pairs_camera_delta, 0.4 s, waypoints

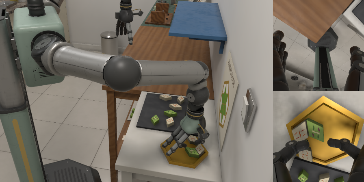R 208 211 1006, 0 86 51, -96 14 -25, 33, tips 0 -26 129, 23 101 131, 0 24 131, -23 98 133. L -56 -285 1373, -2 85 52, 37 49 -79, 126, tips 0 76 145, 23 -74 147, 0 -74 147, -23 -74 147. Base. Camera 741, 2 -86 -52

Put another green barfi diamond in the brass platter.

R: position x=-83 y=-80 z=+98 rotation rx=+0.0 ry=-1.7 rz=-0.7 grip=+1 thumb thumb_x=+0 thumb_y=+0 thumb_z=+0 index index_x=+0 index_y=+3 index_z=-2 middle middle_x=+0 middle_y=+0 middle_z=+0 ring ring_x=+0 ring_y=+4 ring_z=-4 | L: position x=+0 y=+0 z=+0 rotation rx=-0.1 ry=+0.1 rz=-0.1 | base forward=+0 left=+0 turn_left=+0.0
